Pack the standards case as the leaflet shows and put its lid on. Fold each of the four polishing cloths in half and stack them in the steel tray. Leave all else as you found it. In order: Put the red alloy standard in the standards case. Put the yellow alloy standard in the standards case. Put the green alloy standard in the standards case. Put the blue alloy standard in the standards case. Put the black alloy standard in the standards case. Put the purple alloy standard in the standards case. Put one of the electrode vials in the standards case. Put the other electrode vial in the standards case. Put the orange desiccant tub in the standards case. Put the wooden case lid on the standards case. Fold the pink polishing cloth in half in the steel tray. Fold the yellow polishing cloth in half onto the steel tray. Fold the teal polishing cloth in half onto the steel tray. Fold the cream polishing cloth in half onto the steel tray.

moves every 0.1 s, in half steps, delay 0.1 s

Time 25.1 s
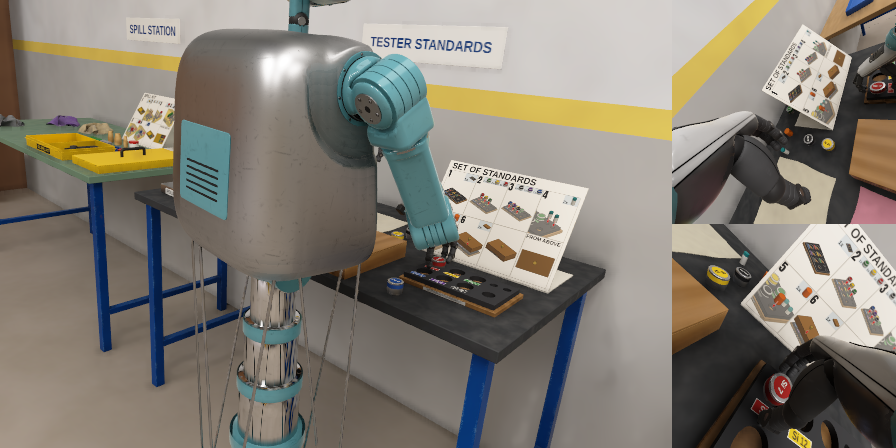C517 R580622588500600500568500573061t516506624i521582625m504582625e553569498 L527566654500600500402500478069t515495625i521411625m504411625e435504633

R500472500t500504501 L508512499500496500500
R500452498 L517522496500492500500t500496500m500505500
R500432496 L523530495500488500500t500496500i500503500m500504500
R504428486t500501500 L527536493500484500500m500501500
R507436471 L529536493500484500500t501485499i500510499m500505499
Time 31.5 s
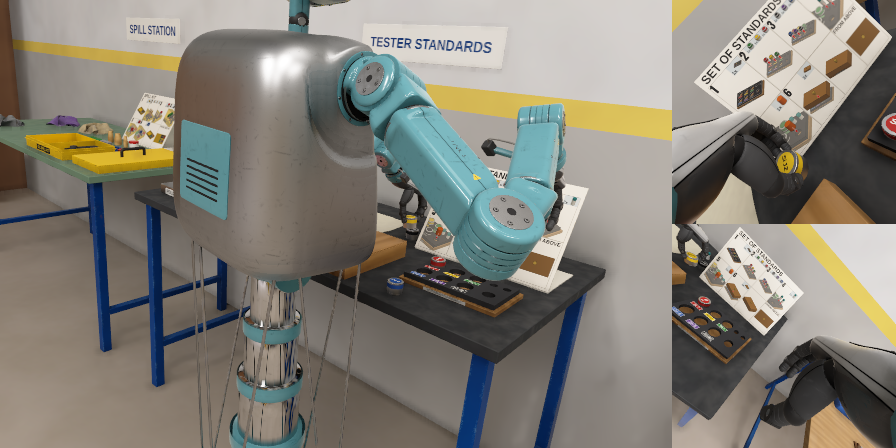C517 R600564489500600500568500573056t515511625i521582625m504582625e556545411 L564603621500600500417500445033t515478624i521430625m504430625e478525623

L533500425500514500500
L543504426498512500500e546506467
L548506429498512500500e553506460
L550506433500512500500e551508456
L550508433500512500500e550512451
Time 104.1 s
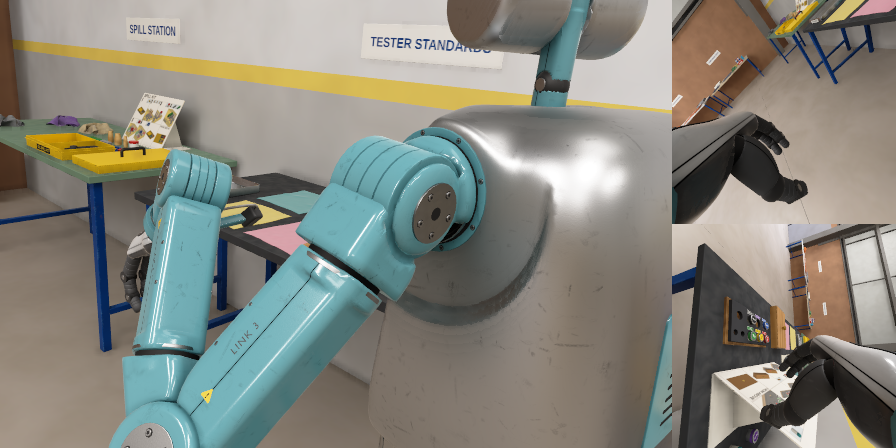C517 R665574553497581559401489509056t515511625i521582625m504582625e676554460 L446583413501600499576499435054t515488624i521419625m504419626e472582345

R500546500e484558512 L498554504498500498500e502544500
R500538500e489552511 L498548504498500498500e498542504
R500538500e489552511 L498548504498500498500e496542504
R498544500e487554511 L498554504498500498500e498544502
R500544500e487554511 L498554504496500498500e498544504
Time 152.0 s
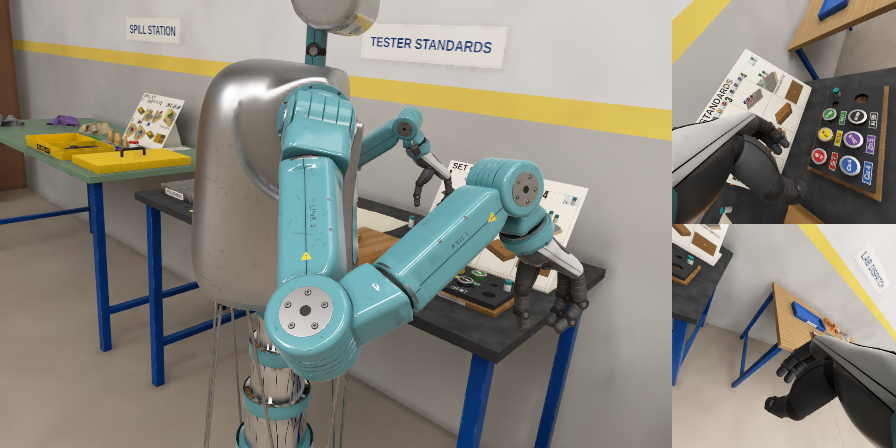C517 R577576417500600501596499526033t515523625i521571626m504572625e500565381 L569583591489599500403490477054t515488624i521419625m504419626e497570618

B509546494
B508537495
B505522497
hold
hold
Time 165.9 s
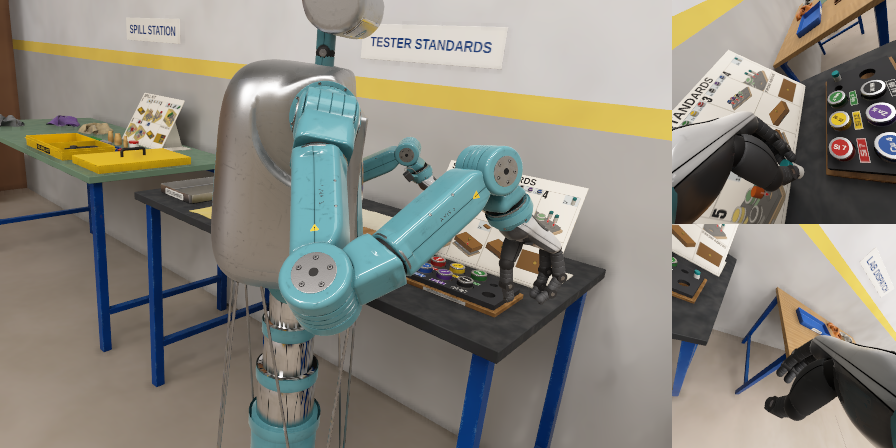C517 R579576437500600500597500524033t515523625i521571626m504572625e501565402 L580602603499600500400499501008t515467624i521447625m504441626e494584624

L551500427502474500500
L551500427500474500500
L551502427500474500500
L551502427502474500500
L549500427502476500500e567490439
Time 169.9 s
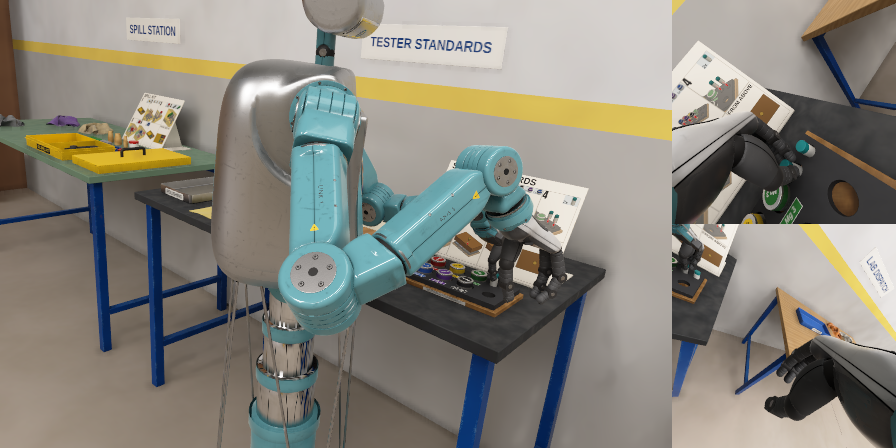C517 R579576437500600500597500524033t515523625i521571626m504572625e501565402 L611618558499600505415502448008t515467624i521447625m504441626e531585584

L500504500t500493498m500506497
L500502500
L500502500
hold
hold
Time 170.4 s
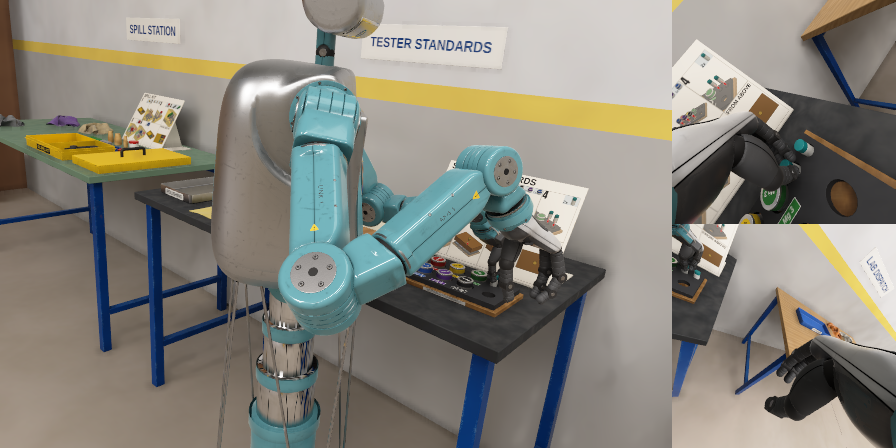C517 R579576437500600500597500524033t515523625i521571626m504572625e501565402 L611619558499600505415502448007t516467624i521447625m503441625e531585584

hold
Lt500496499i500501500m501503499
Lt499500500i500501500m500501500
Lt500501500i500499500m500499500
Lt500502500i500498500m500498500
Lt500502500i500497500m500498500
Lt500503500i500496500m500497500
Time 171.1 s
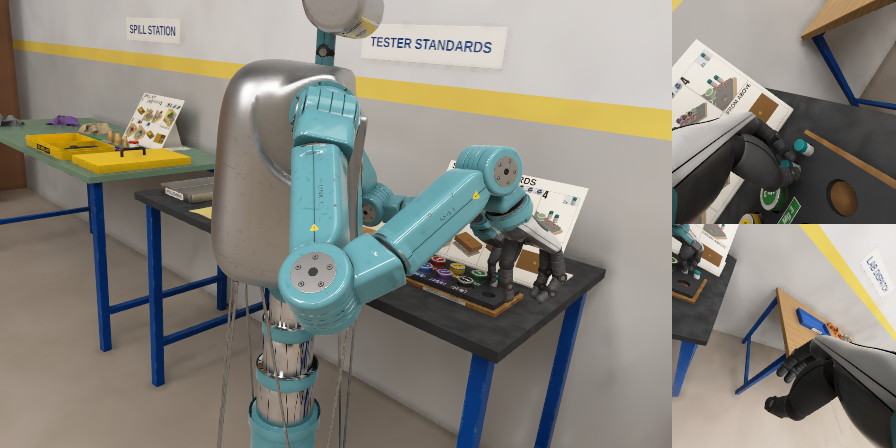C517 R579576437500600500597500524033t515523625i521571626m504572625e501565402 L611619558499600505415502448011t516469624i521446625m503440626e531585584

Lt500508500i500487500m500492499
Lt500509500i500485500m500490499
Lt500506500m500492500
hold
Li500497500
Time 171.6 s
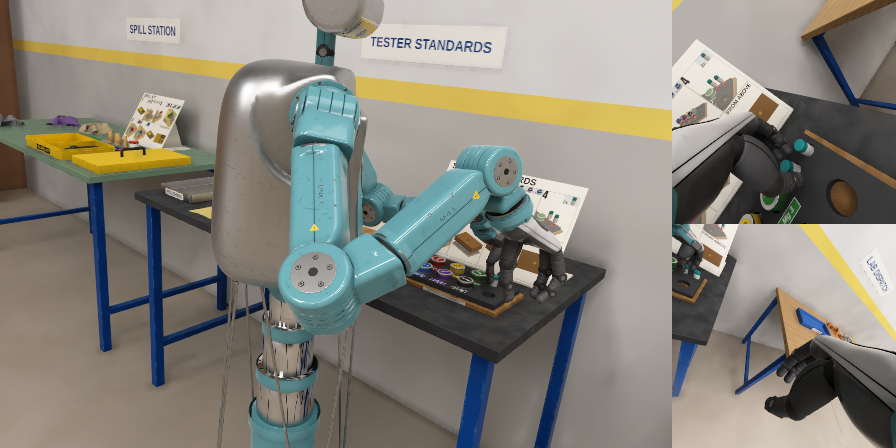C517 R579576437500600500597500524033t515523625i521571626m504572625e501565402 L611619558499600505415502448032t516477624i521431625m504430625e531585584

hold
Lm501500500
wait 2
L500488500
L500474500
L500460500
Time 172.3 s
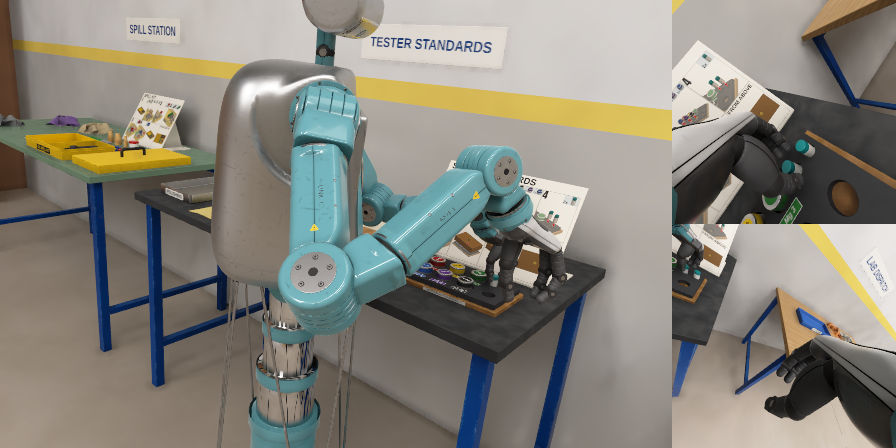C517 R579576437500600500597500524033t515523625i521571626m504572625e501565402 L611617558499600505415502448034t515478624i521428625m504429625e531585584

L500452500
L500460498
L500474498
L502488500
hold
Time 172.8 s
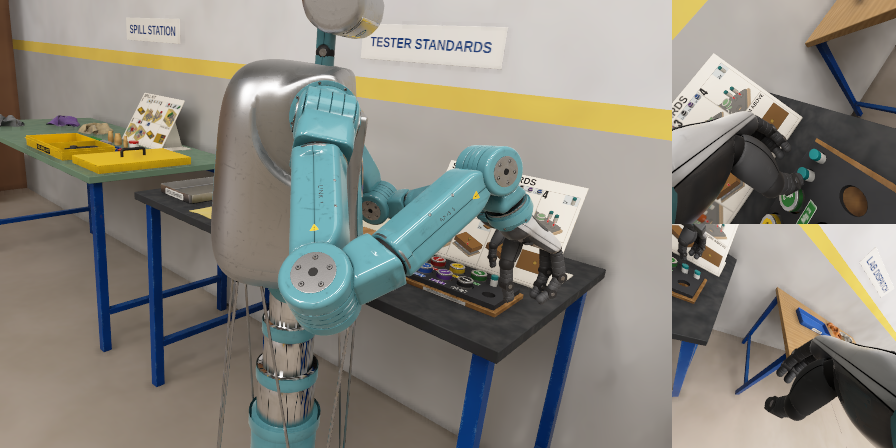C517 R579576437500600500597500524033t515523625i521571626m504572625e501565402 L611608558499600505415502448034t515478624i521428625m504429625e534583583

hold
hold
L493488507502502500500t500506500i500494500m500493500
L486476519500504500500t500511500i500489500m500489500
L473478539498512500500e482508548
L461486558498520500500e466514573
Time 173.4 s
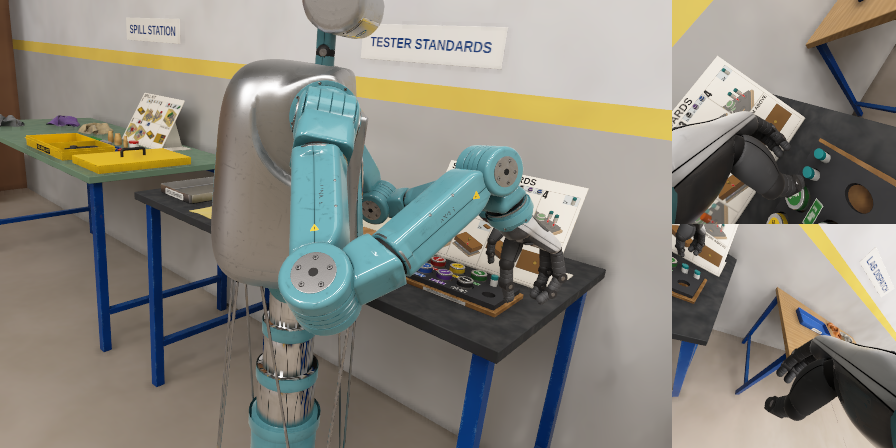C517 R579576437500600500597500524033t515523625i521571626m504572625e501565402 L610605560499600505414502449044t515483624i521423625m504423625e533583585

L452494569500524502500
L449498573500526502500
L449498573498526502500
L449500573498526502500
L449500573498526502500
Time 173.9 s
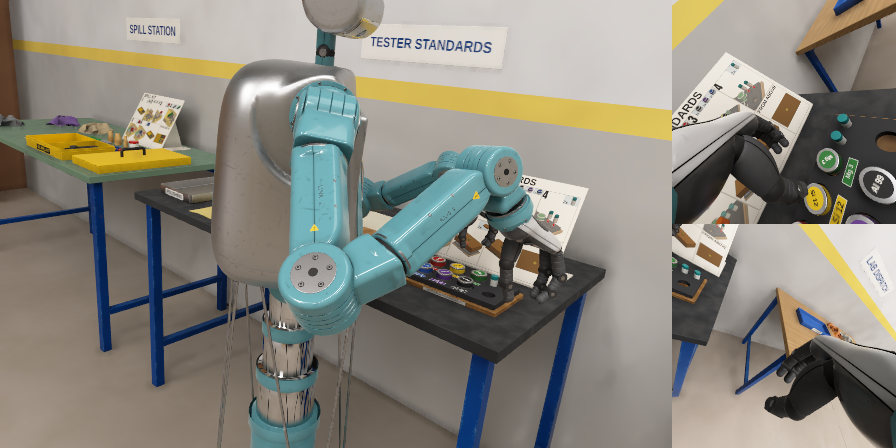C517 R579576437500600500597500524033t515523625i521571626m504572625e501565402 L598603578500600504405501469056t515489624i521418625m504418625e520586606

L449500573498526502500
L449500573498526502500
L449500575498526502500e422454586
L449498575498526500500e420444583
L449498573498526500500e419438573
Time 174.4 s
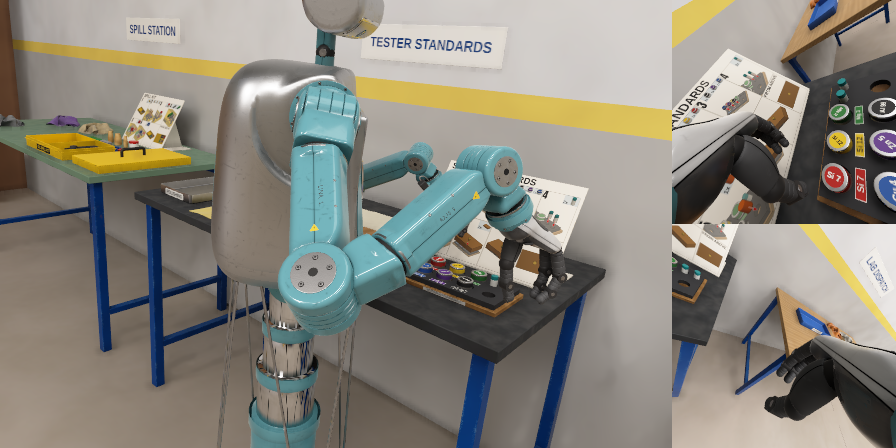C517 R579576437500600500597500524033t515523625i521571626m504572625e501565402 L584603598500600502400500494056t515489624i521418625m504418625e500580629

L449500573498526502500e421436559
L451500573498524502500e424434546
L453500573498520502500e428442532
L455498575498514500500e434456517
L457500578500506500500
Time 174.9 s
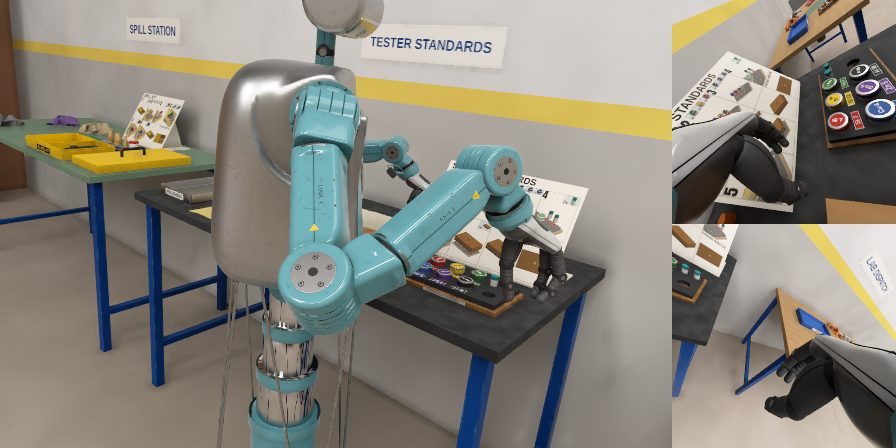C517 R579576437500600500597500524033t515523625i521571626m504572625e501565402 L570603617500600500401500517056t515489624i521418625m504418625e478563644

L459500578
L459502580
L459502580
L457500578
L459500578
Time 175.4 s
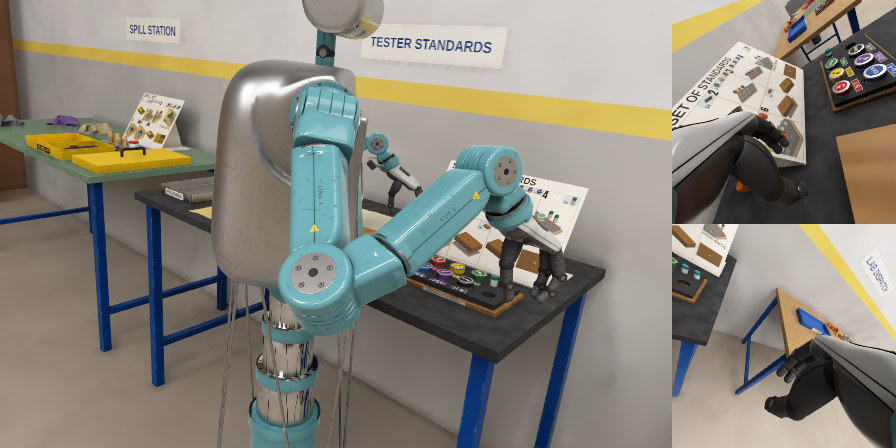C517 R579576437500600500597500524033t515523625i521571626m504572625e501565402 L559603639501600500402501520056t515489624i521418625m504418625e464557643

L467502577
L479504574500498502500
L506506569500496502500
L531510564502494500500
L551514560502492500500
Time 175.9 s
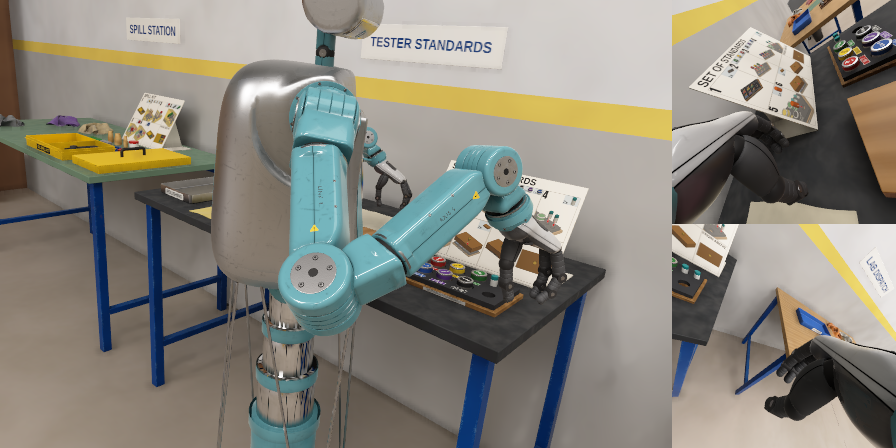C517 R579576437500600500597500524033t515523625i521571626m504572625e501565402 L552603659500600499402500518056t515489624i521418625m504418625e462555643

L562514555500490500500
L568514554500490500500
L568514554502490500500
L571516550502490500500
L571518544502490498500
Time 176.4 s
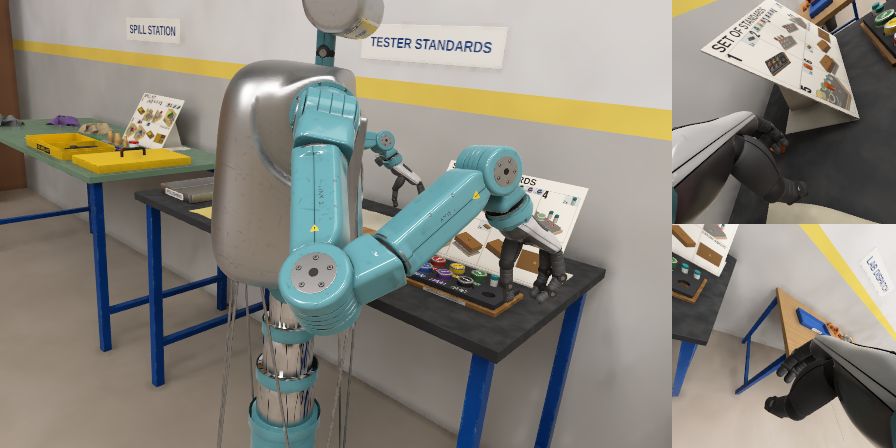C517 R579576437500600500597500524033t515523625i521571626m504572625e501565402 L568607674499600499401500510056t515489624i521418625m504418625e480552651

L575520531502492498500
L577524515
L574524502
L567522496
L553516494
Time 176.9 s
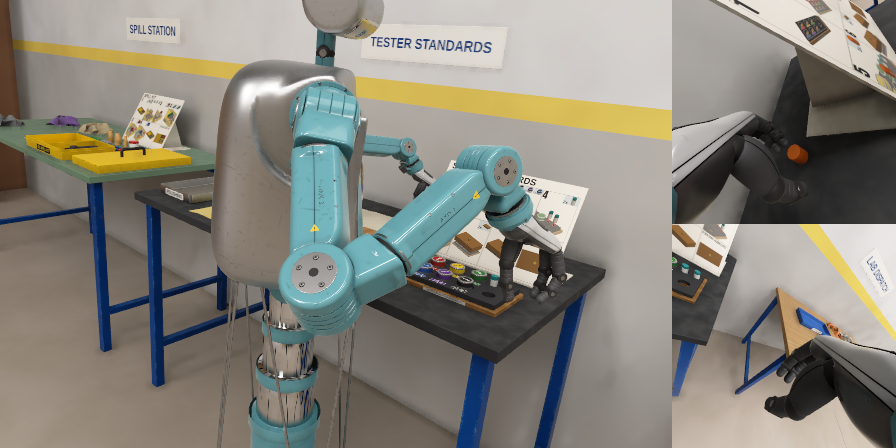C517 R579576437500600500597500524033t515523625i521571626m504572625e501565402 L588613682500600500400500505056t515489624i521418625m504418625e504554650

L537510494
L519506496
hold
hold
hold
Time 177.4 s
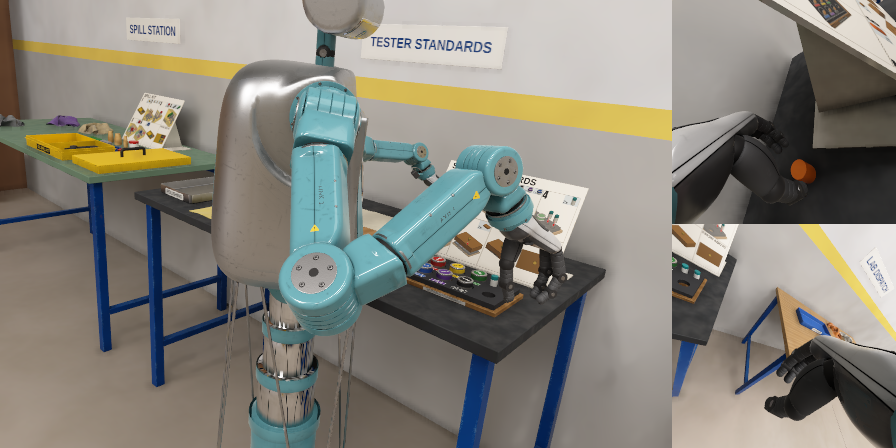C517 R579576437500600500597500524033t515523625i521571626m504572625e501565402 L596615681500600500400500505056t515489624i521418625m504418625e514556646

hold
L500506500
L500514500
L500522500
L500526500
L502528500
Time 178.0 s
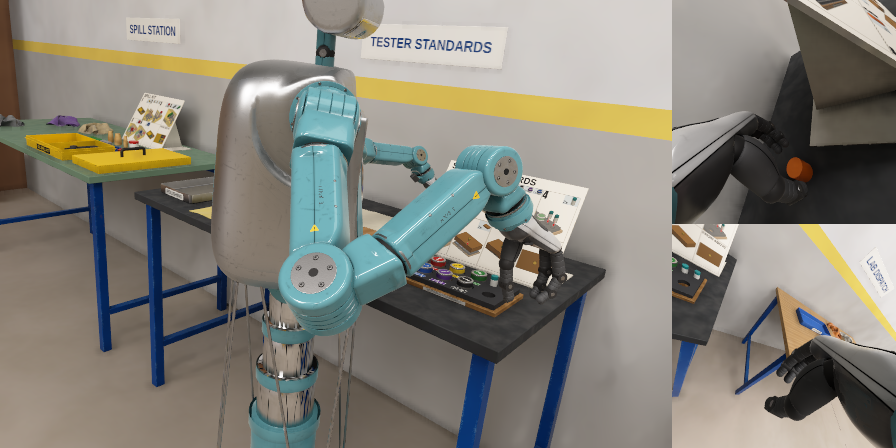C517 R579576437500600500597500524033t515523625i521571626m504572625e501565402 L596619681500600500400500505056t515489624i521418625m504418625e515557645

L500528500
L500520502
L500512502
L500506500
hold
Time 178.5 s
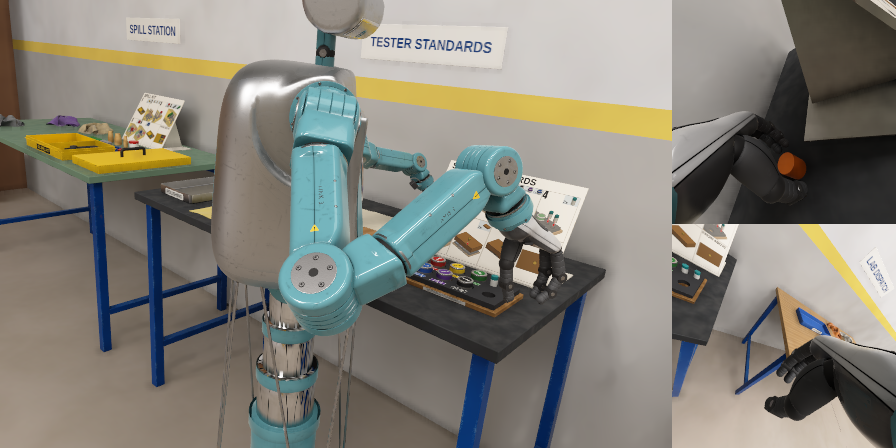C517 R579576437500600500597500524033t515523625i521571626m504572625e501565402 L596624681500600500400500505056t515489624i521418625m504418625e518559643

hold
Lt500494500i500505500m500505500
L500500500
Li500505500m500505500
Lt500496500i500505500m500505500
Lt500496500i500504500m500505500
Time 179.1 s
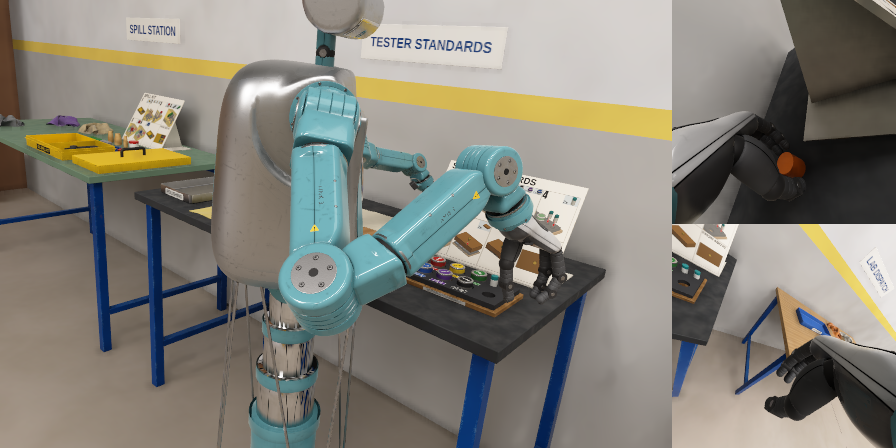C517 R579576437500600500597500524033t515523625i521571626m504572625e501565402 L596624681500600500400500505046t516484624i521423625m504423625e518559643

Li500504500m500505500
Lt499496500i500504500m500505500
Li500504500m500505500
Lt500496500i500504500m500505500
Lt500496500i500504500m500505500
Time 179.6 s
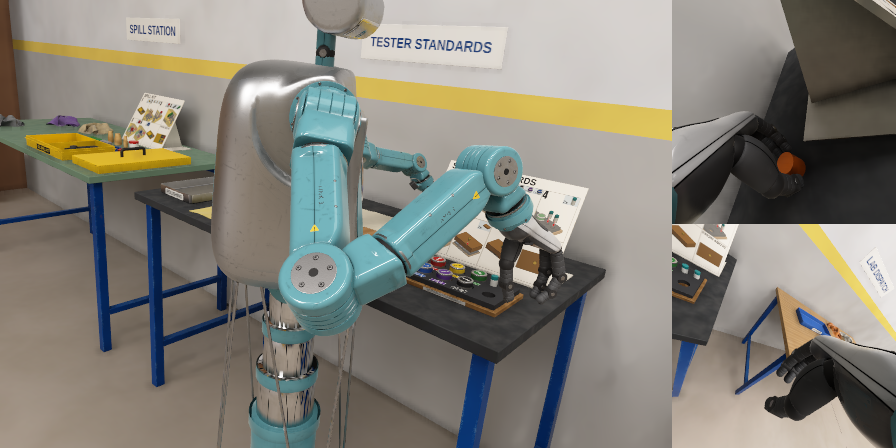C517 R579576437500600500597500524033t515523625i521571626m504572625e501565402 L596624681500600500400500505034t515479624i521429625m505431625e518559643

Lt500496500i500504500m500505500
Lt500496500i500504500m500505500
Lt500501500i500504500m500501500
Lt500501500i500504500
Li500504500
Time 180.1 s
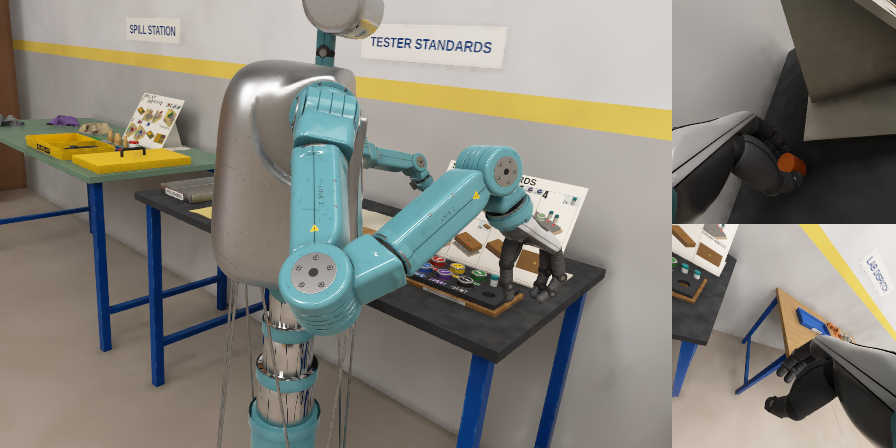C517 R579576437500600500597500524033t515523625i521571626m504572625e501565402 L596624681500600500400500505026t515476624i521435625m504435626e518559643

Lt500498500i500499500m500501499
Lt500493499i500501500m500503499
Lt501489498i499503499m500504499
Lt501491498
Lt500491498i500506498m500505498
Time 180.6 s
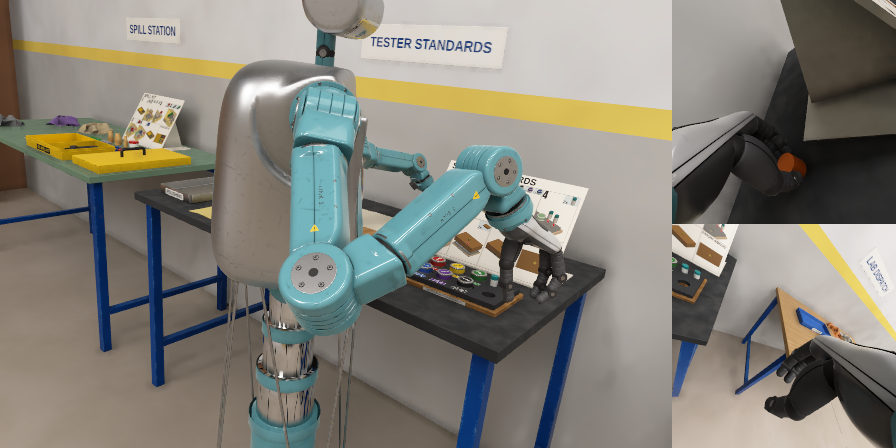C517 R579576437500600500597500524033t515523625i521571626m504572625e501565402 L596624681500600500400500505024t515475624i521436625m504436626e518559643

hold
hold
L500482500t500490498m500504499
L496462500i499505499
L477450503
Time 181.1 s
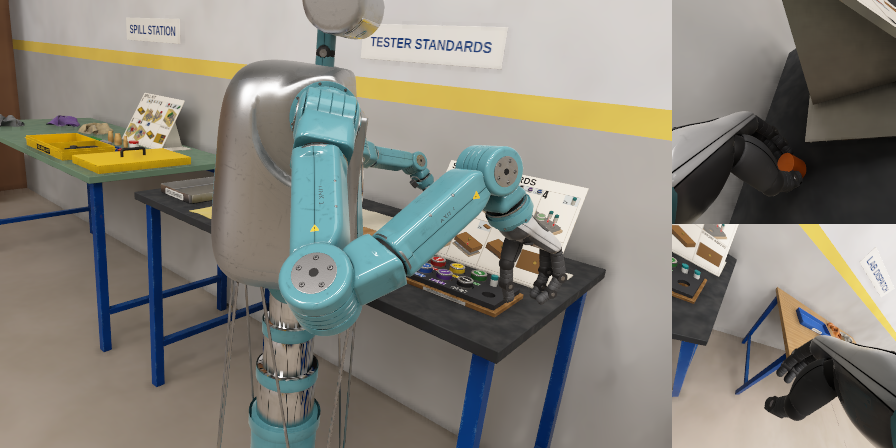C517 R579576437500600500597500524033t515523625i521571626m504572625e501565402 L596622681500600500400500505023t515475624i522437625m504436625e517559643

L455448503m500505499
L437452503t501489497i500507498m500505498
L426460500t501488497
L425470489498502500500m500505498
L426476475498506500500e417486507
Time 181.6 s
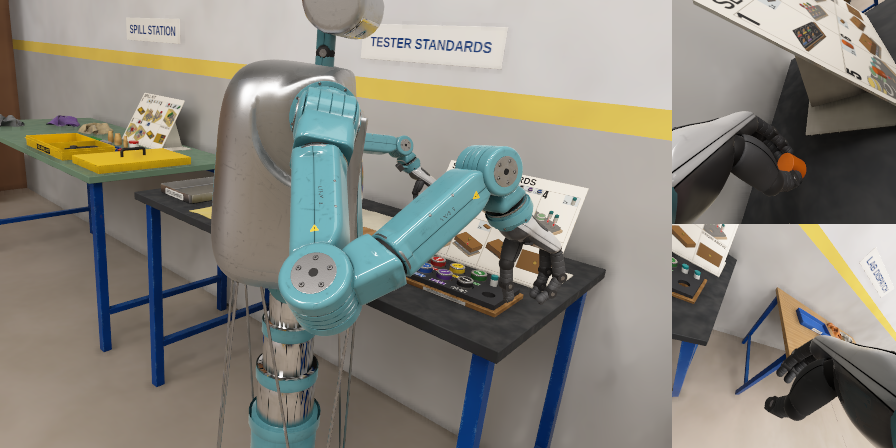C517 R579576437500600500597500524033t515523625i521571626m504572625e501565402 L581609681500600501400500505023t515474624i521436625m504436625e497552651

L428482462498508502500e417506490
L427486451500508502500
L429488448500510500500
L430488446500510500500
L432490444498510502500
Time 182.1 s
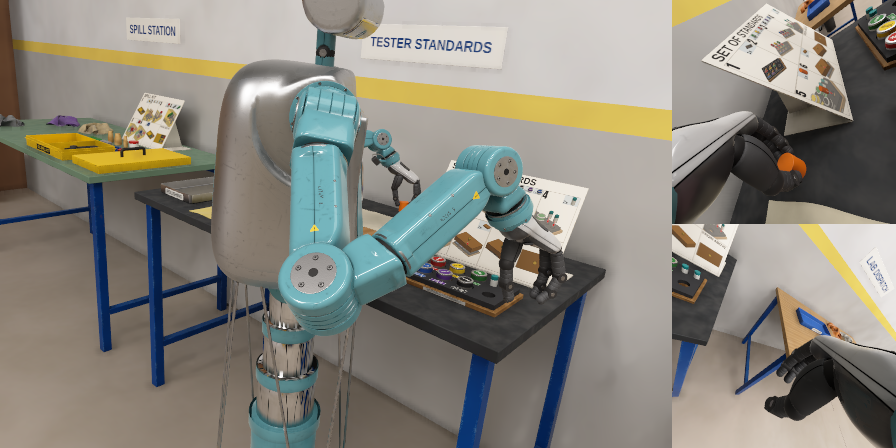C517 R579576437500600500597500524033t515523625i521571626m504572625e501565402 L562605669501600501401501513023t516474624i522437625m504436625e475553649

L438492443498510502500
L459494439
L483496436500504502500
L510498429500504502500t499489497i499507498
L531500423
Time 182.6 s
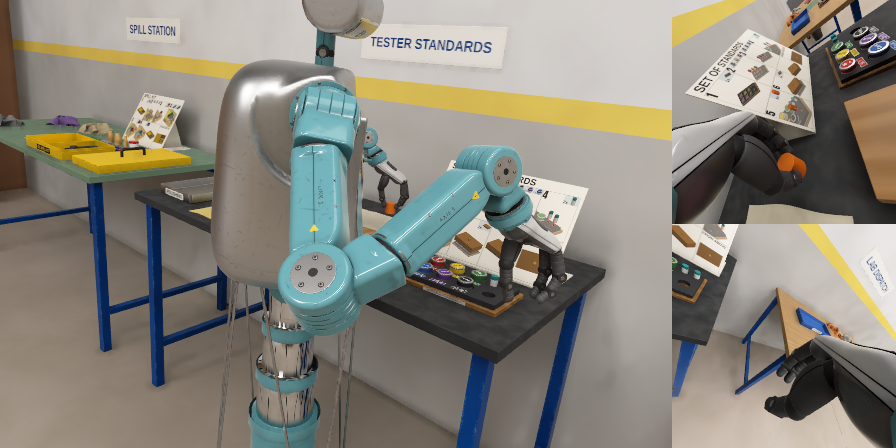C517 R579576437500600500597500524033t515523625i521571626m504572625e501565402 L552603652500600501402500519023t516474624i522437625m504436625e460556641

L539500422
L541500422
L541498422
L541498420
L541500420498500498500
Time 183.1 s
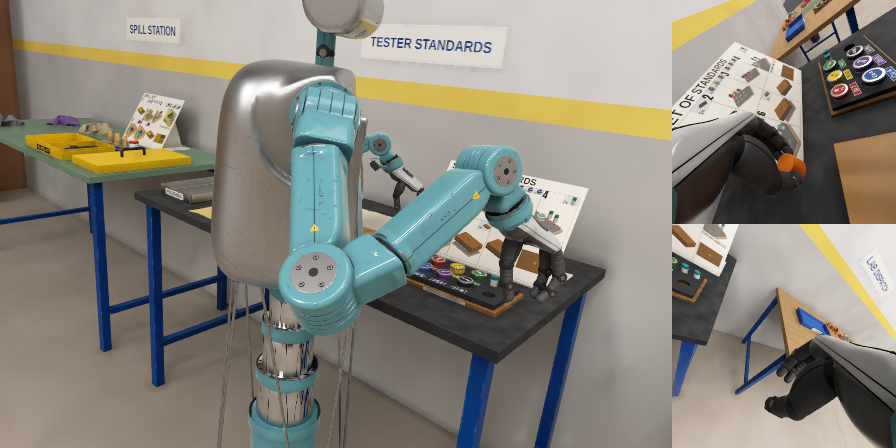C517 R579576437500600500597500524033t515523625i521571626m504572625e501565402 L562603631499600501402499520023t515475624i521437625m504436625e467557644

L541500422
L537500420498498500500
L536500418500496500500
L536502418500494498500
L534502417498494498500
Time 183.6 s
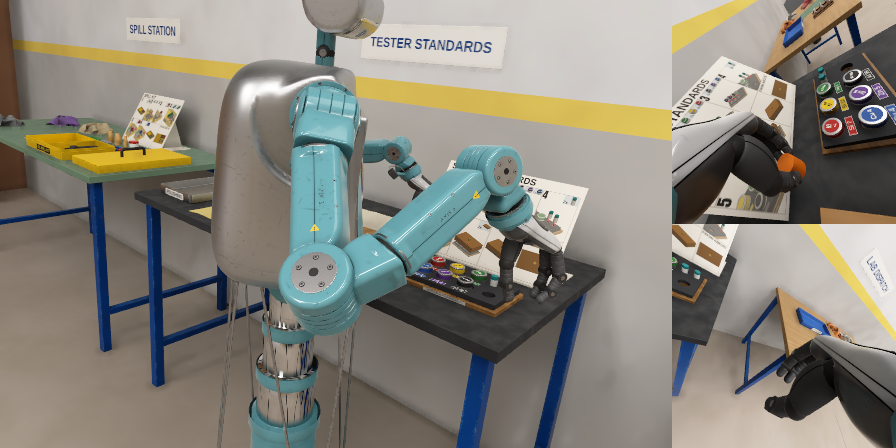C517 R579576437500600500597500524033t515523625i521571626m504572625e501565402 L573603609500600501402499517023t515475624i521437625m504436625e483563645

L532502417498494500500e562562449
L532500417500494500500
L534500415500492498500
L534502417500492498500
L534502417500494498500
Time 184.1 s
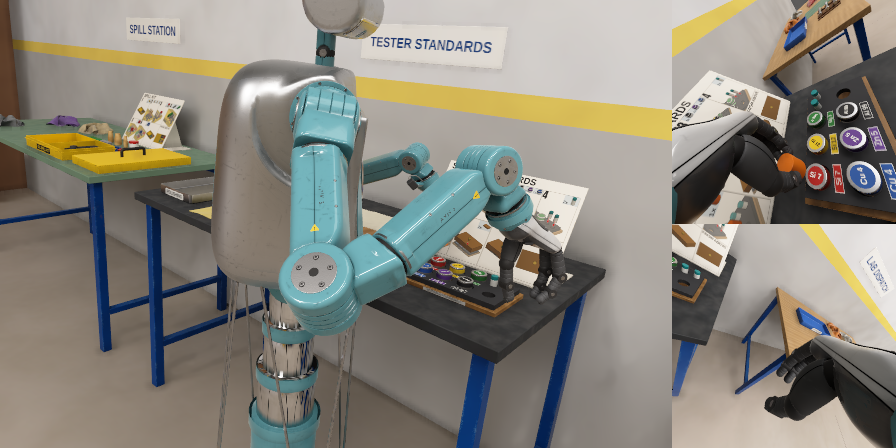C517 R579576437500600500597500524033t515523625i521571626m504572625e501565402 L582603586500600501401500510023t514475624i521437625m504436625e500578631

L532502417500494500500
L532502417498494500500
L534502417498494498500
L534502417500494498500
L532502417500494500500
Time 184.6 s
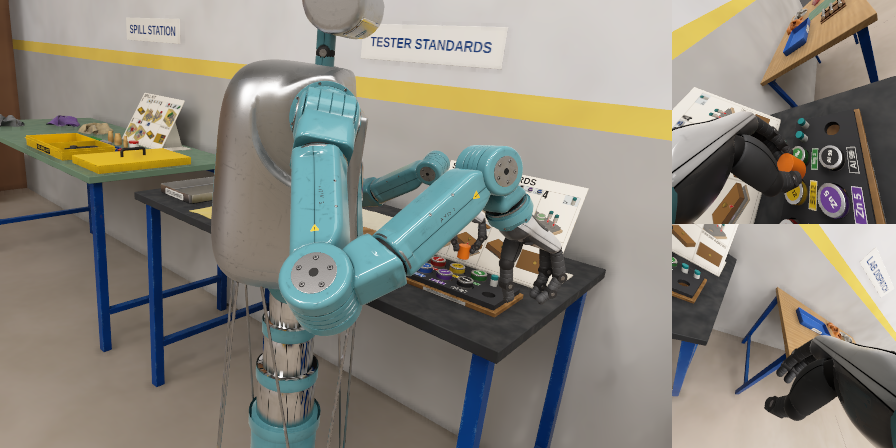C517 R579576437500600500597500524033t515523625i521571626m504572625e501565402 L591604564501600500400501504023t514475624i521437625m504436625e516586612

L533510423500494500500
L532520431e534496448
L528532445500498498500e529490471
L525540459500498498500e522490484
L519536474e519492496
